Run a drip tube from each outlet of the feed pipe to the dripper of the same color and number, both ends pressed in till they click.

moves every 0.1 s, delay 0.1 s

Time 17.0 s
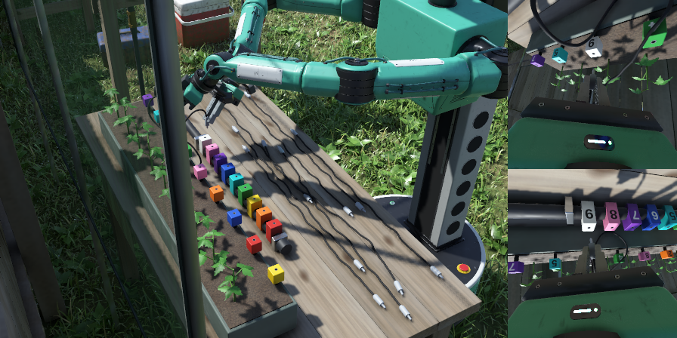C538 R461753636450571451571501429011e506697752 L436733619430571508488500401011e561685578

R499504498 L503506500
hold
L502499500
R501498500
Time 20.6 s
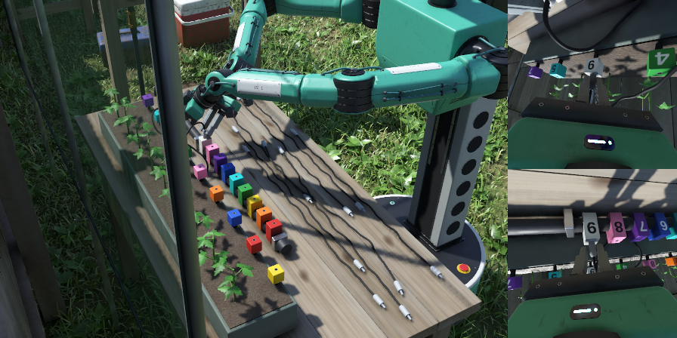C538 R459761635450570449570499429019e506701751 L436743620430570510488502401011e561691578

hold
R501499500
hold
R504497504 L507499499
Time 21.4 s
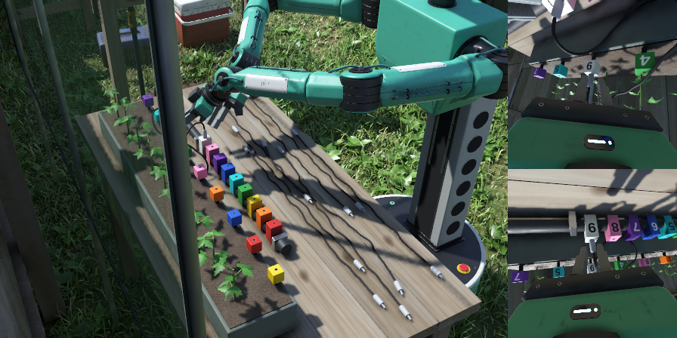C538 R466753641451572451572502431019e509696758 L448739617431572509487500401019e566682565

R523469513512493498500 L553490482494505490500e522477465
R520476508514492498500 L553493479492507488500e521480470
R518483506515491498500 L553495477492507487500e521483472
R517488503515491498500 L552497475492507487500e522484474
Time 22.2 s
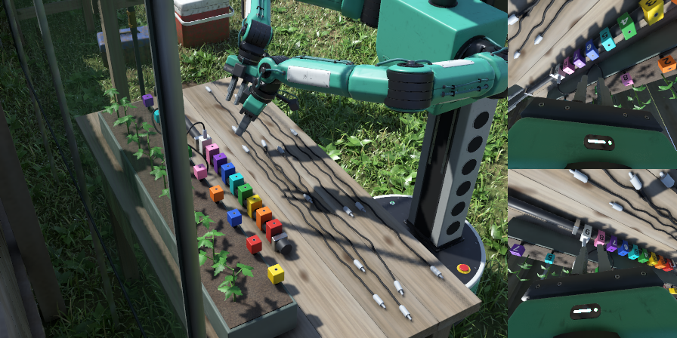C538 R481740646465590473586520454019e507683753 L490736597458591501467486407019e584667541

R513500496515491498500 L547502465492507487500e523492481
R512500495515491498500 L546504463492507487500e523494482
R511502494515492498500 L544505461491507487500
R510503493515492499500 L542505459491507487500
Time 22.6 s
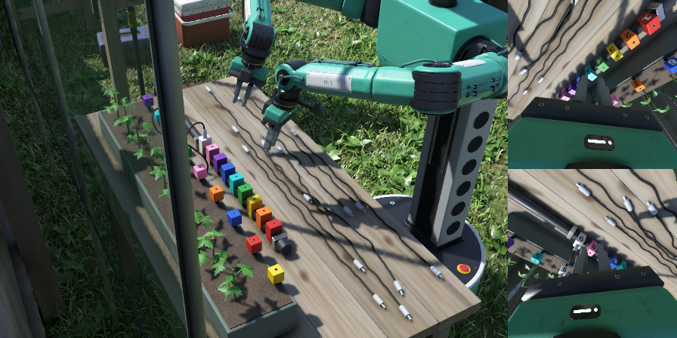C538 R486741644471595490593525472019e504678743 L509737580475596492454481413019e595662532

R510504492515491499500 L541505458492507486500e522498485
R510504492514491498500 L539506456492507487500e521498487
R509505492514492498500 L537507455491507487500e520499488
R508506492515492498500 L536508455491507487500e518501489
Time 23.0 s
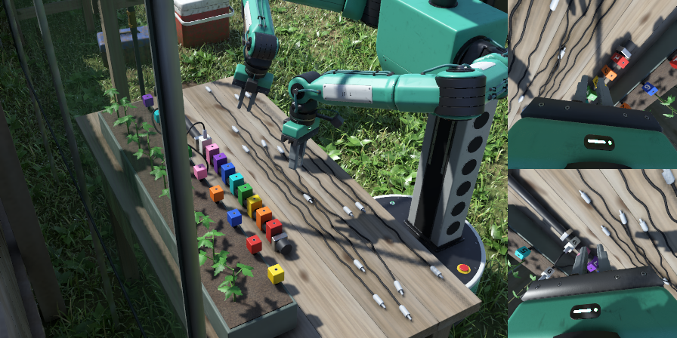C538 R490743641474596508596527490019e502675729 L526740561491598482442480421019e606661524

R508506491515491498500 L534508454492507487500e517501490
R508507490515491499500 L533509453492507487500e516502491
R507508491515492499500 L532510453491507487500e514503492
R506509491514492498500 L531511453491507488500e513504493
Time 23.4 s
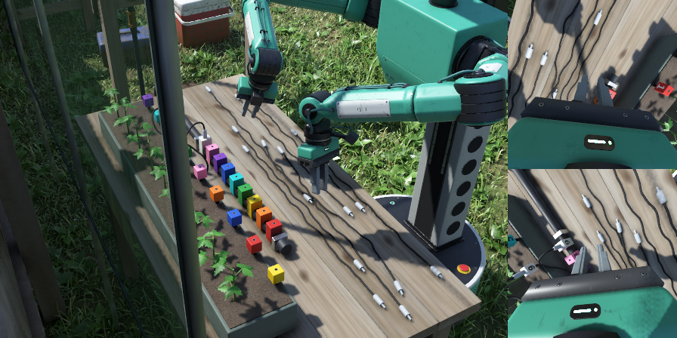C538 R493746636475593527597524509019e501673714 L540744540507595469430483431019e615661519

R506510491514491498500 L529511453491507488500e514512490
R506511492515491498500 L528513454491506488500e514519488
R505513492515491498500 L528515454491506488500e511518490
R504517493514491499500 L527518455491507488500e511522490
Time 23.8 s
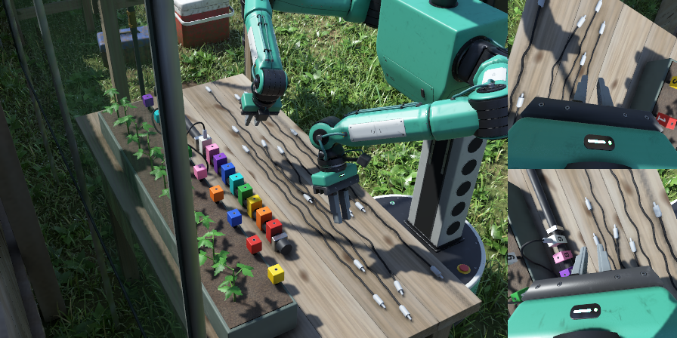C538 R495751632474586544595516527019e502675698 L552750519520587456421488440019e622666514

R503519494514491499500 L525520456492507488500e508522492
R502523496514492498500 L523524458492506488500e505525493
R500529498514492498500 L521529462491507488500e500526495
R499530501511493499500 L517531470493506491500e497524497
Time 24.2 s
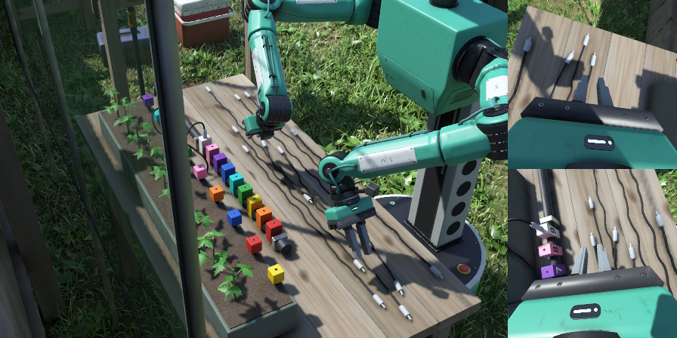C538 R495761629470576558591505541019e504680684 L562760499530577443414496450019e627675510

R498526504506496500500 L510526482496503495500e499525497
R498517505502498500500 L506516492498501498500e499520498
R499508503 L503507498e500511499
hold
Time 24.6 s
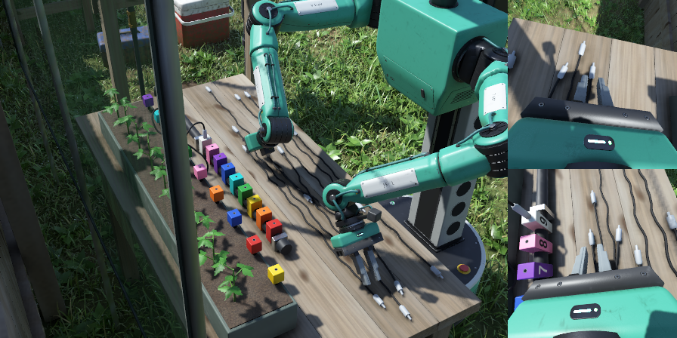C538 R494771630467571562588500547019e506688677 L566771491533571438411500454019e628685508

R501499501
hold
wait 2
R500499502 L499498503
L498498503
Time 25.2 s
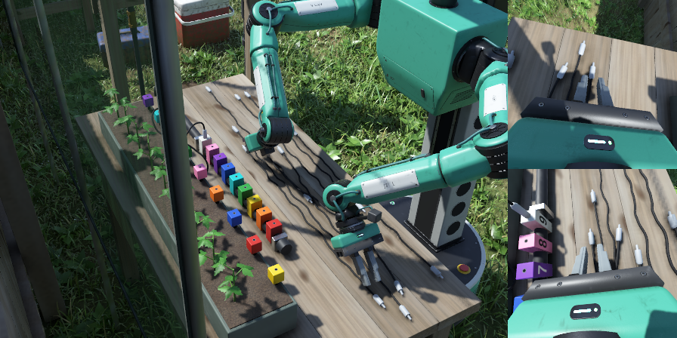C538 R494771630467571562588500547019e506688677 L566771492532571438411500454019e628685508

R500499502
hold
hold
R495502509 L505502495
R490505517 L509506488
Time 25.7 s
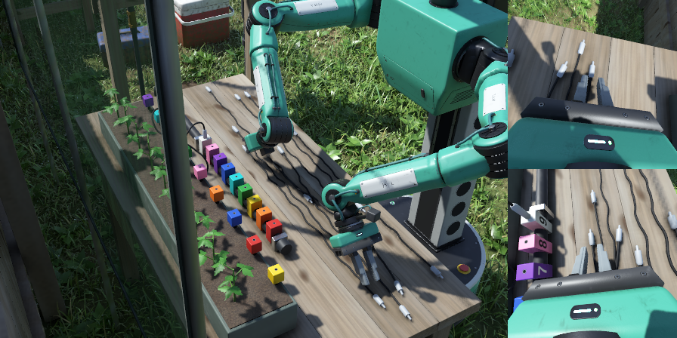C538 R494771631467571562588500547019e505688679 L566771491532571438411500454019e628686508

R490508519 L509508486
R492510515 L508509488e505510498
R495510510 L506510492e504514498
R498509505 L503509497e502514499
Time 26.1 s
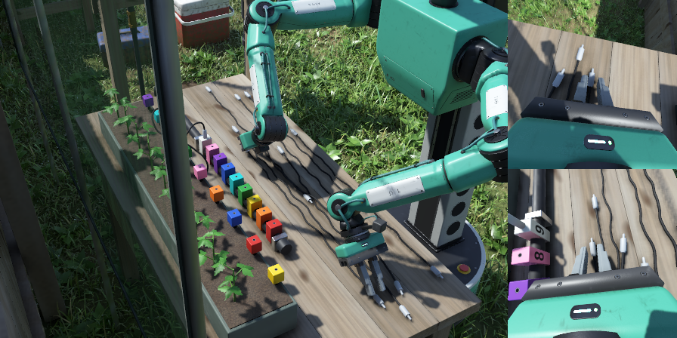C538 R490775637467571562588500547019e504689683 L569774486532571438411500454019e631688507

R500507502 L502506499e496507501
R500505502e501504496 L501504501e497503501
Le498503500
L501499501
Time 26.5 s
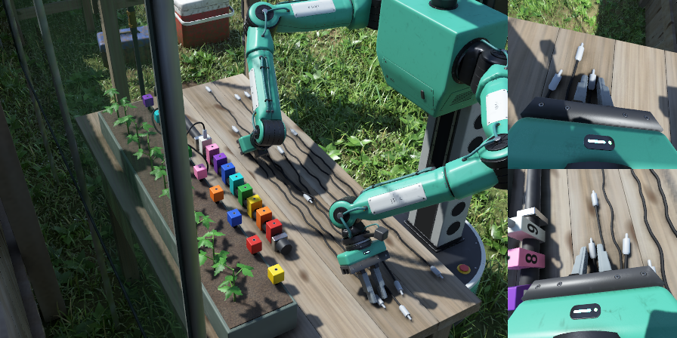C538 R490778638467571562588500547019e504690683 L569778485532571438411500454019e632691507

R501501501
hold
hold
hold
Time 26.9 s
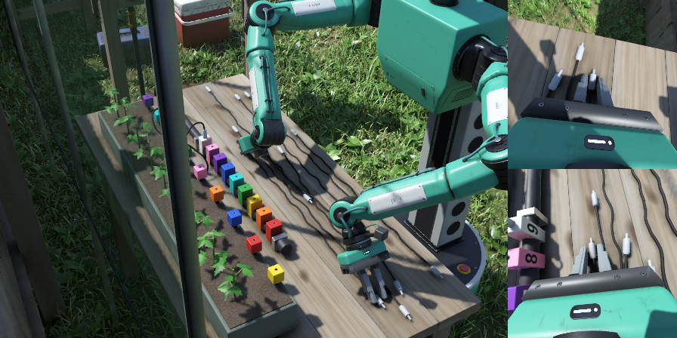C538 R490779638467571562588500547019e504690683 L570778485532571438411500454019e632692507

R500499501500500500481 L500499501499500500481
hold
hold
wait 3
R500492501 L500490502
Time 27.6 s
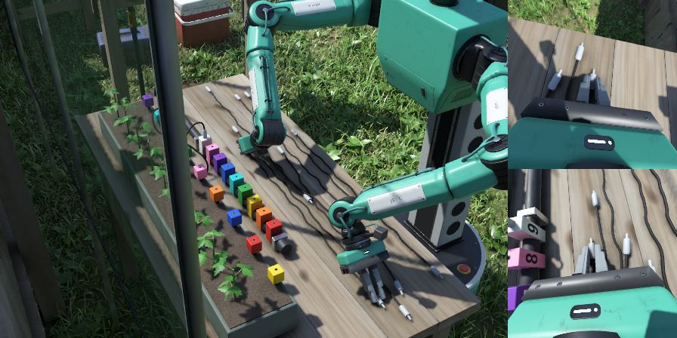C538 R490779638467571562588500547011e504690682 L570778485532571437411500454011e632692507

R500483501499501500500 L499478502501500501500
R498472499495503501500 L495463503502497505500
R496464497490505501500 L491452504503493509500
R494460495487507501500e496476520 L488448505505491512500e509481500
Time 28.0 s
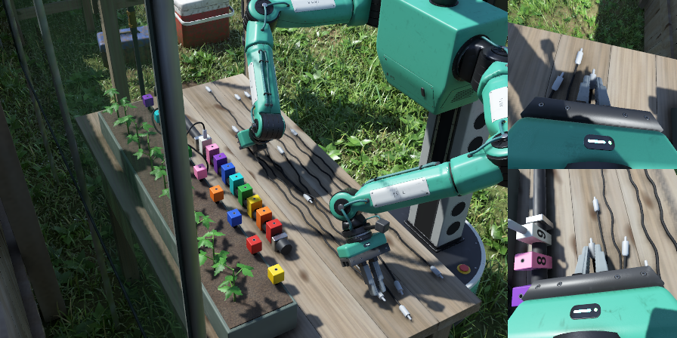C538 R489772638467572561589502545011e503686685 L568770485531573439412497452011e635688506

R492460493486508501500e497477520 L485449505506491513500e508480501
R489460491485509501500e498481519 L481451504506491514500
R487461490485509501500e499483518 L478452504506490515500
R485460488485508501500 L475452505505490515500
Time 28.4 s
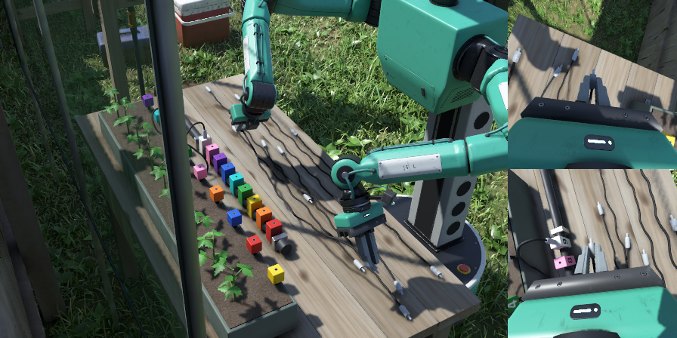C538 R485754634472583548594513532011e502676695 L562748487524583450421486440011e639680506

R483459486484508501500 L472453505505490514500
R480460485484509501500 L469456505506490514500
R478462483485508501500 L466460507506490515500
R476463480485508502500e503489500 L462464512505490515500
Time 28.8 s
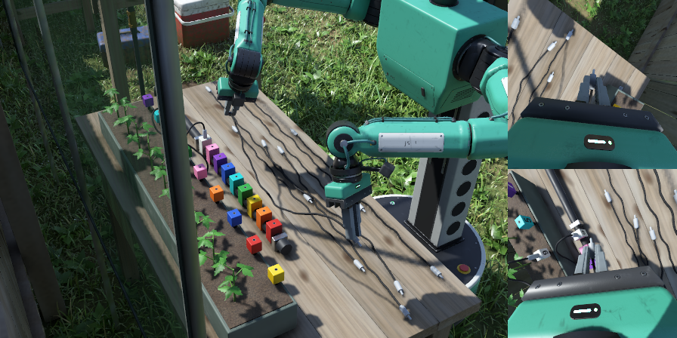C538 R477737628476592530597520516011e502669702 L549727489511591461436477427011e637675507

R476465477484508502500 L460468517505490514500
R477468475484508502500 L460474524506491514500e475491509
R479473474484509501500 L460481531506491515500e477492509
R484477472484509501500 L463487537505490515500
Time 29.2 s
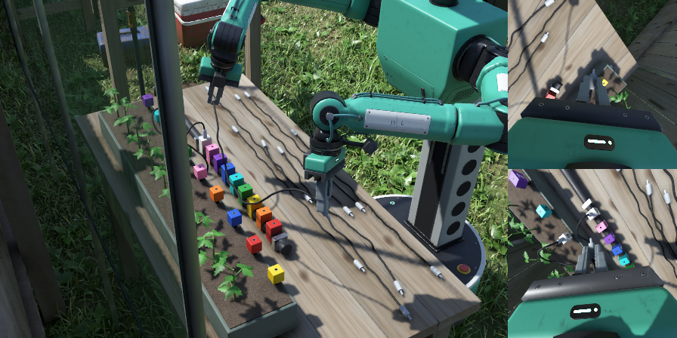C538 R466722617476596511597524498011e503666701 L532714496496595470454472416011e627671511

R488481470484508502500 L465492541506490515500
R492485469485508502500 L468497544506490515500
R497488467485508502500 L471501546506490515500
R502491463484508502500e503504484 L474506548506491515500e487504503
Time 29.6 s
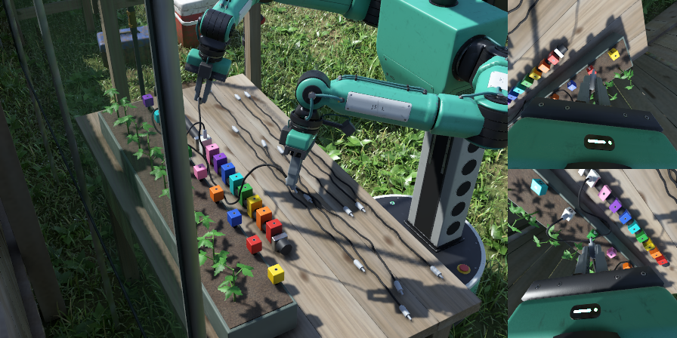C538 R460713604474596492595524479011e504666696 L516710514479595477474472408011e620671513

R506494459484508502500e503505480 L477509549506491515500
R511497454484508502500e504508476 L484514548506490515500
R515501451484508501500e506508475 L491519545506490515500
R518506450484509501500 L499524538506490514500
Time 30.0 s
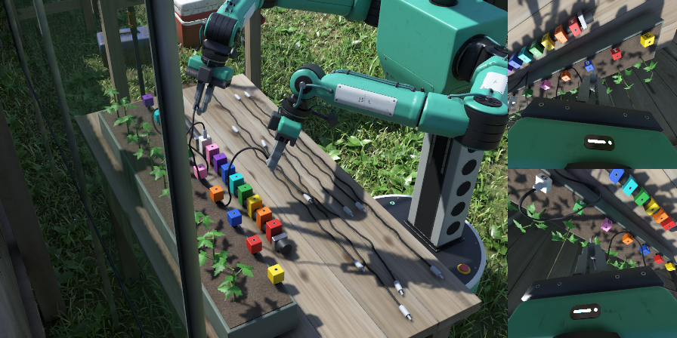C538 R462711582468590471590519460011e506668686 L506716537459589481497478403011e616674514

R520510450484509502500 L504529532506491514500
R519516454485508502500 L507536524506491515500
R518522459485508502500e506518477 L507543517506490515500
R514529467484508502500e503521484 L501547510506490514500
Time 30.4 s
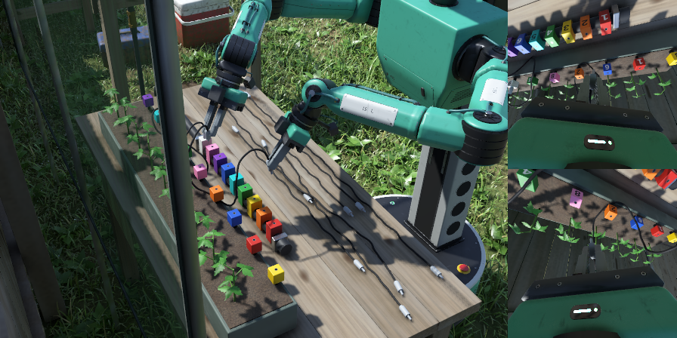C538 R469716563462582458584511447011e508673677 L507728549445581482513487402011e619682512

R509534477485507501500e501522490 L495548503505491513500
R504534488490505501500e500524493 L491541499503494509500
R503529495495503501500e500522496 L490530497502497505500
R502521499497501500500e500516497 L493519497
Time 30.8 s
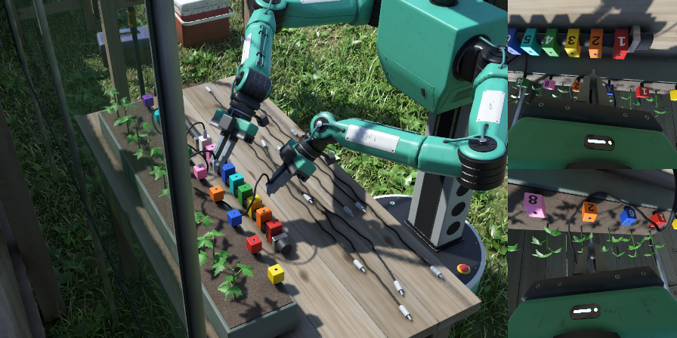C538 R473730551455572447578501437011e508681672 L506749551433572480527499404011e620696511

R501514501499500500500e501509497 L496511498
R501506502 L498504500
L500500501
hold
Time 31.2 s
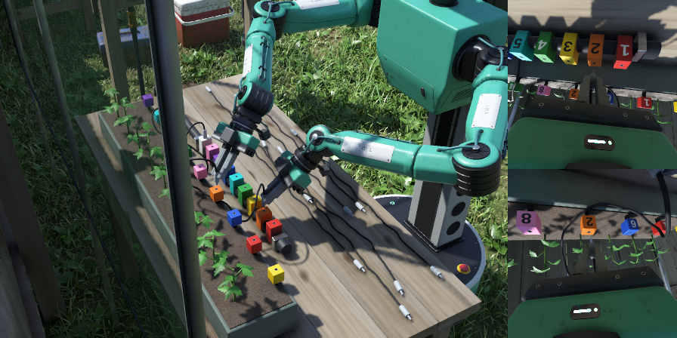C538 R473737550455571445577500436011e508685672 L503755549432571481528500404011e619700512

hold
hold
hold
R499503502 L500502501500500501500
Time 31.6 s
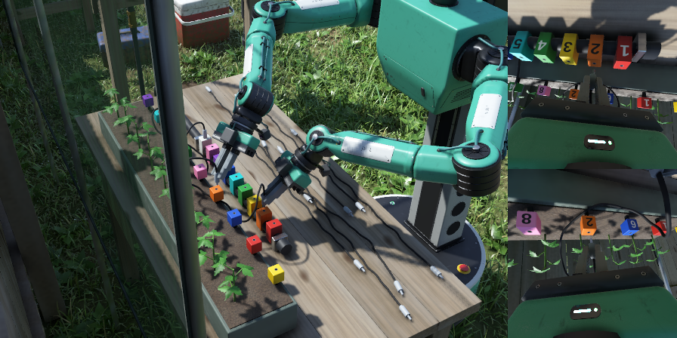C538 R473737550455571446577500436011e508685672 L503755549432571481528500404011e619700512

R498506502 L500505502
R498507502 L500505502
R499505502 L500504501
R501505502 L501504501
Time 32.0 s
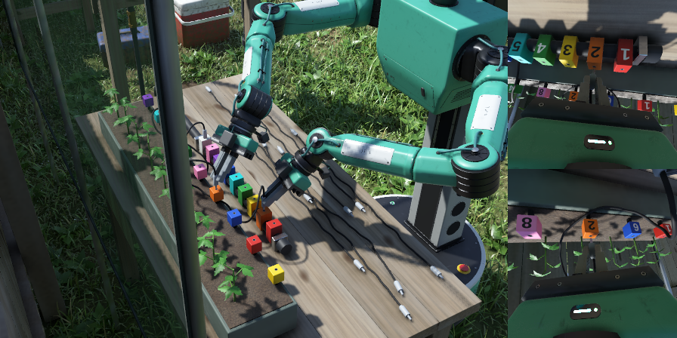C538 R472740550455571445577500436011e508687672 L503757550432570481528500404011e619702512

R501505501 L501505501
R501507501501500499500 L500508501501500499500
R500511501 L500511501501500498500
R500519501503500498500 L500518501501500496500
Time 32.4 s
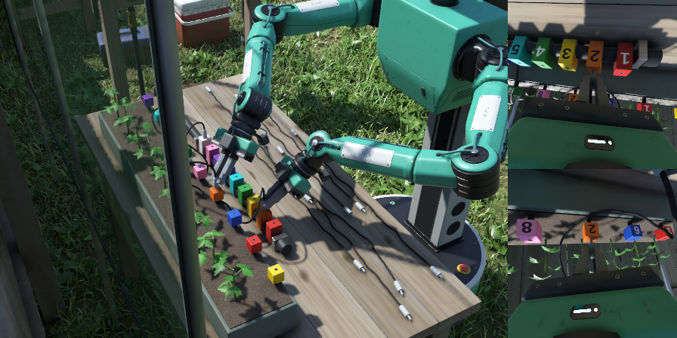C538 R472742551455571446577500436011e508688671 L503759550432570481528501404011e619703512

R499525500504500497500 L499524501501500495500
R499526500504500496500 L499526501502500495500
R499529500 L499528500502500494500
R499529500505500496500 L499529500
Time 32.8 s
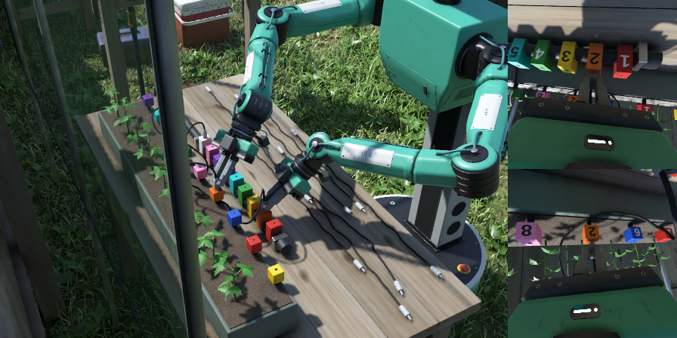C538 R472743551455570445577500436011e509690670 L503761550432571480528500404011e618704513

L499524500
R500517500503500497500e502502497 L500517500502500496500e497499501
R500510501502500498500 L500509501501500498500
R500503501501500499500 L500503501501500499500
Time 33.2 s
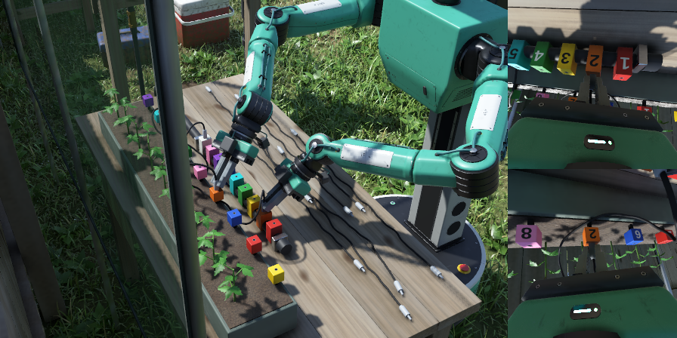C538 R472744551454570446577500436011e509690670 L503762550432570480528500404011e618704512

R500498501500500500500 L501497501500500500500
R500496501 L501496501
hold
R500496502499500500500
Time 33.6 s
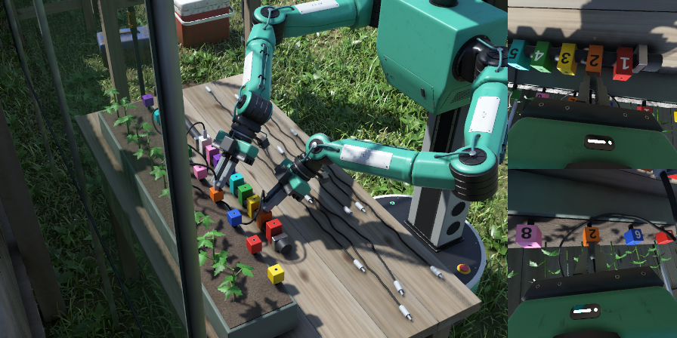C538 R472744551455571446577500436011e508689671 L503762550432571481528501404011e618704512

hold
hold
R501498502500500500500 L501498502
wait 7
R501498502500500500510 L501498501500500500510
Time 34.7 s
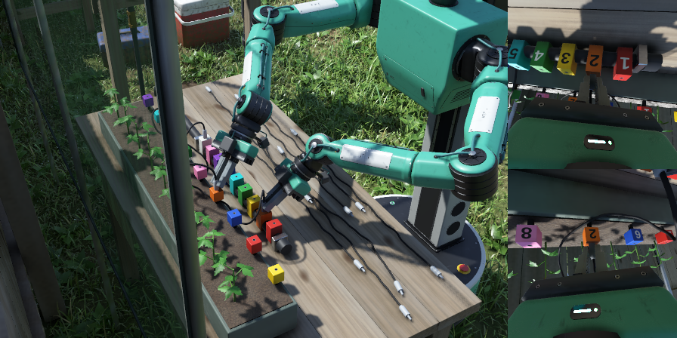C538 R472744551455571446577500436011e508689672 L503762550432571481528501404011e618704512

R501498502500500500508 L501498501500500500508
hold
R504498506499500500500 L506497503
R509495514 L515490505
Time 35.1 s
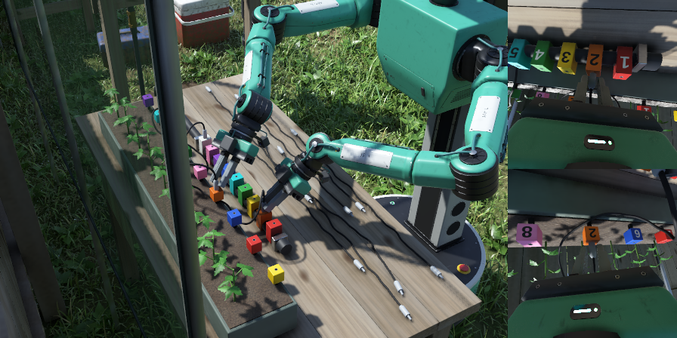C538 R473743551455571446577500436019e508689672 L503761550432571481528501404019e619704512

R514491520503499500500 L522482507498503498500
R517490523508496499500 L525476506495507493500
R518491524512495497500 L525475503494509489500
R518492525513494497500e499482507 L524476501493510487500e506471496
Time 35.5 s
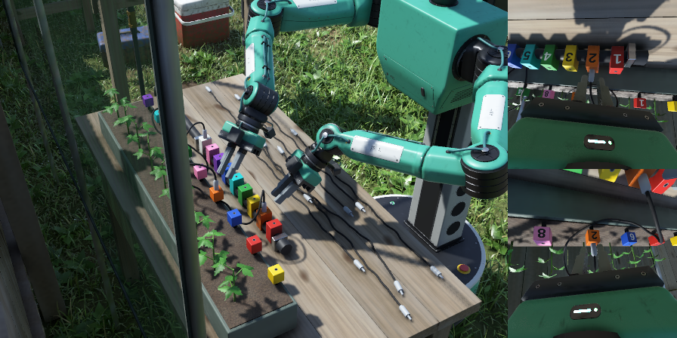C538 R479740559458575449579504439019e505683679 L513753551435574482521494402019e625696509

R518492526514494497500 L523478498493511487500
R519492528514494497500 L523479497493511487500
R520494528514494496500 L523484495493511486500
R520496529514494496500 L523487493492511486500
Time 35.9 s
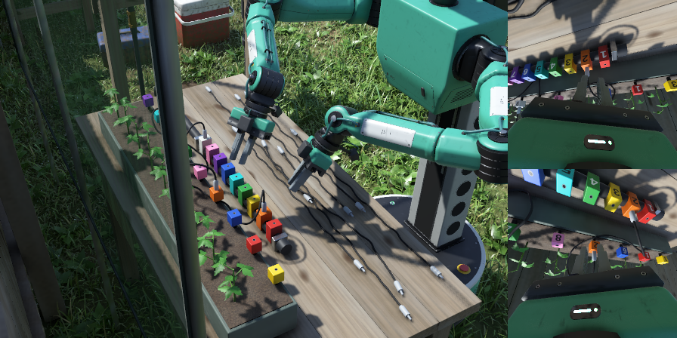C538 R486737569465585461584511447019e505677682 L522745550446582483505483402019e629688508

R519497529514494497500 L522491491492510487500
R518498529514494497500e501489503 L522493490493510487500
R518500530514494497500 L523495488493510487500
R517501530514494497500 L523497487492510487500
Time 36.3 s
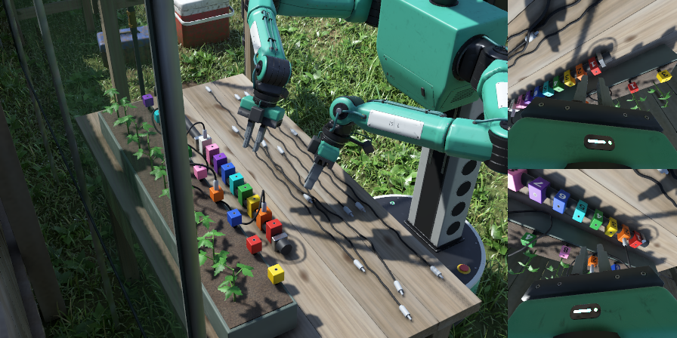C538 R495736581472593477590516458019e505672685 L532741546460590480484472405019e632682507

R516502531514494497500 L524499486492511487500
R515503531513494497500 L524501485493511487500e509493499
R513504531513495497500 L526502484493510487500e509494499
R511505531514495497500 L526503483492510487500e508497499
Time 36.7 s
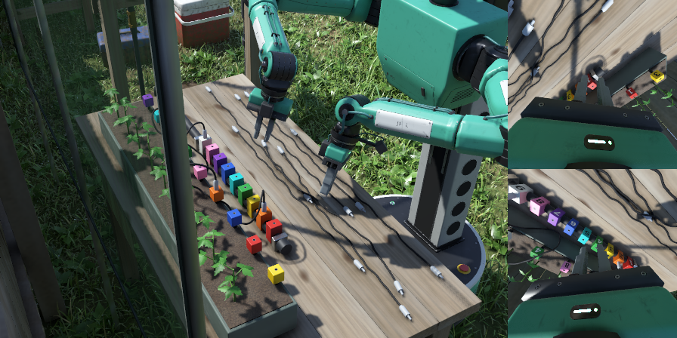C538 R502737594478597494594519471019e505670688 L542741538474593475463466413019e637679507

R510507530514494497500 L527505482492510487500e511498498
R508508529514494497500 L526505482493510487500e509499499
R506509528514494497500 L526506482493511487500e509499499
R504510526514494497500 L526507483492511487500
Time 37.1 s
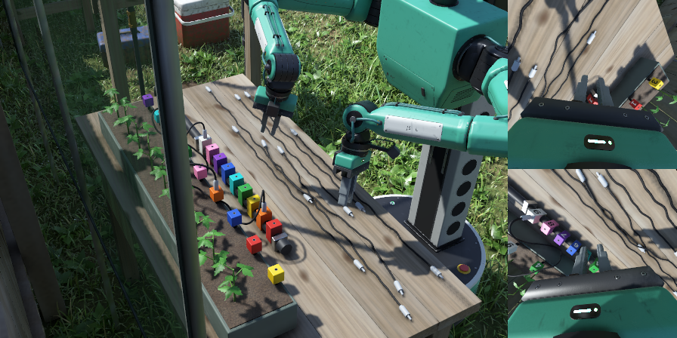C538 R507740607483598513597519483019e505669690 L554743530488594467443466425019e642677506

R502511526514494497500 L525508483492510487500
R501512525514494497500 L525510482492510487500
R501514524513495497500e501504494 L524511482492511488500
R500515523513495497500e501505493 L523512483493511487500
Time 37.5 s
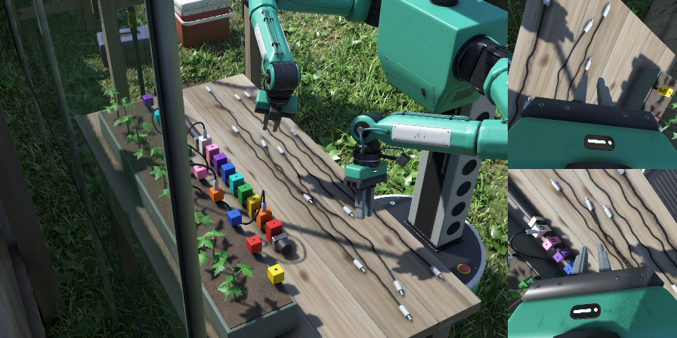C538 R508745618485594531599516497019e504671689 L565747521500590457426471440019e647678505

R499516523514494497500 L522514483493510487500
R498519522514494497500 L521516483492510487500
R498521520513494497500 L519518484492511487500
R498522519513494498500 L517520485492511488500e496503500
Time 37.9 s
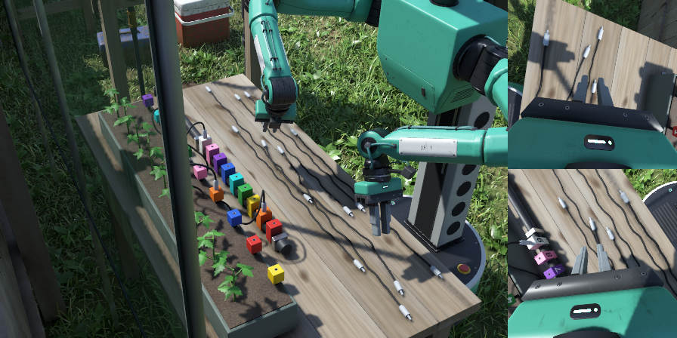C538 R508753627487586549599511508019e504674687 L574754513509584446412481456019e650680504

R497525518514494498500 L515523486492510488500
R497527516513494497500 L511525488493510487500
R498526512511495498500 L508524490494509489500
R498522509507497499500 L505520493496506493500e492516500
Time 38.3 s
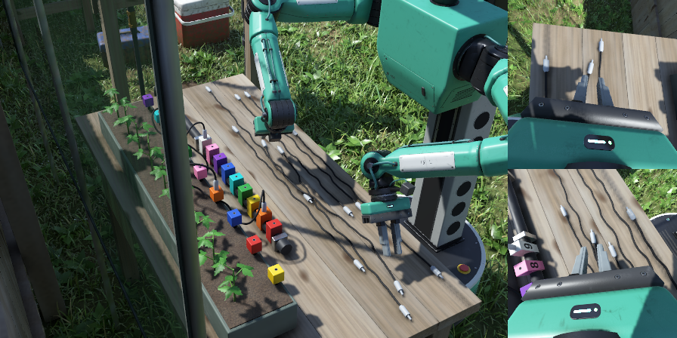C538 R507764635485575564598503519019e505682682 L580764506514575435404495473019e648682504

R499514506503498499500 L503513497498503497500e499517499
R500505503501499500500 Le498508500
L500499501
R501499502
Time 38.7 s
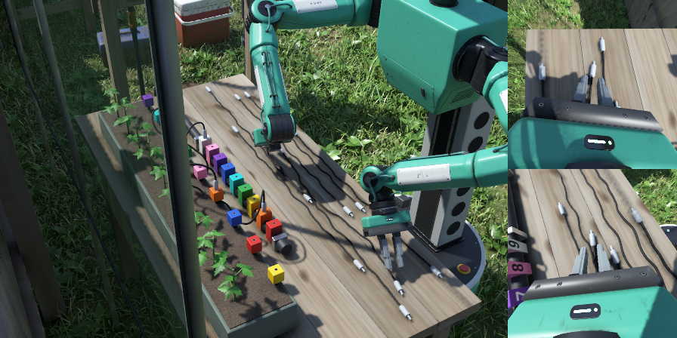C538 R506771637484571569597500523019e505687679 L582771503515571431402500479019e647687504

hold
R500499501
R500500503 L501499500
R498503510 L502500496
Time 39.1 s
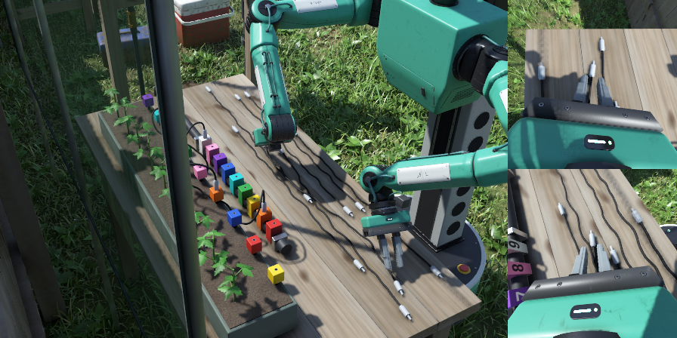C538 R506771637484571569597500523019e505686679 L581771503515571431402500479019e647687504

R497506518500499500500 L503502492
R496508519e496499512 L503503491
R496509515 L503504491
R499508509 L502505491
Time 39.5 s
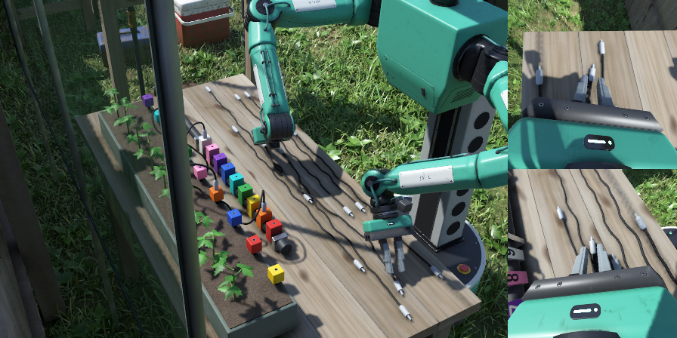C538 R505774643483571569597500523019e504687684 L582772500515571431402500479019e648688504

R501508506e500504499 L502505492499500500500e502508500
R504504504e500504500 L502504494e503510499
R507500503 L502504496e504509499
R508500503 L502504498
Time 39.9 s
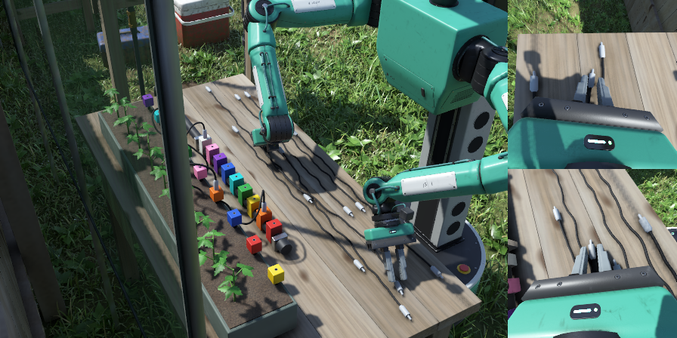C538 R505777646483570569597500523019e503688685 L583775496515571431402500479019e650690504

R507501503 L501504499
R504501502 L500503500
R502502502 L500503501
R501502501 L500502501
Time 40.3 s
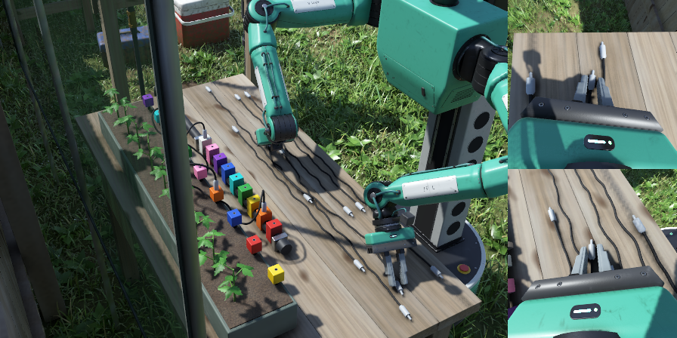C538 R508777646483570569597500523019e503688685 L583777495515571431402500479019e651692504

R501502501 L501501501
L501500501
hold
hold
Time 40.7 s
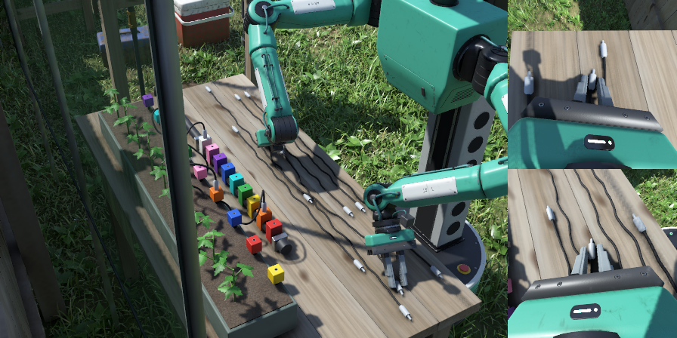C538 R508778646483570569597500523019e503689685 L583778495515571431402500479019e651693504

R500500501499500500481 L500499501500500500481
hold
R500500502500500500500
hold
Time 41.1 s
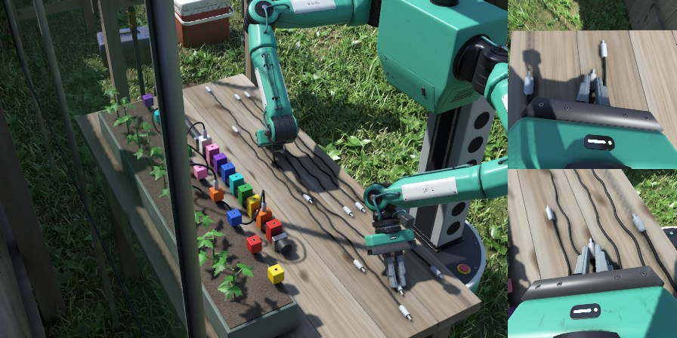C538 R508779646483571569597500523012e503689685 L583778495515571431402500479011e650693504

hold
R500500501
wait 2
R500490500 L500491501
R499479499499500500500 L499483501500499501500
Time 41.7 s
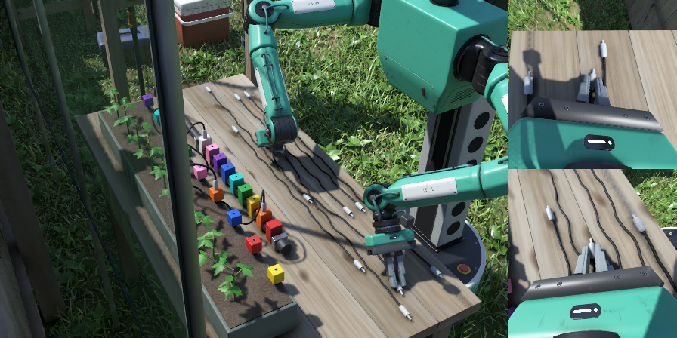C538 R508778646484571569597500523012e503689685 L583778495515571431402500479011e650693504

R498465494495502501500 L497472499502496504500
R497455488491504502500e500470510 L494464497505493508500
R495451483489505502500 L491462495507491511500
R493452479487506503500 L489463494507490513500
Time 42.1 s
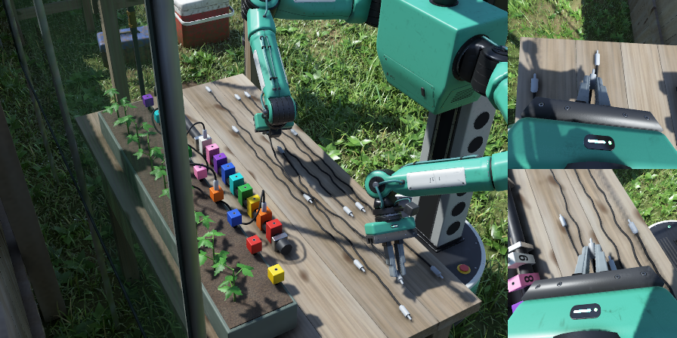C538 R506759641485578561598505518012e503676690 L580763493513577437405491469011e657688504

R490455477486507503500 L486464492507489513500e507488501
R488456475486506503500 L484464491507489513500
R487459473486506503500e504481502 L482464490507489513500
R486460470486506503500e505482498 L481465489507489513500
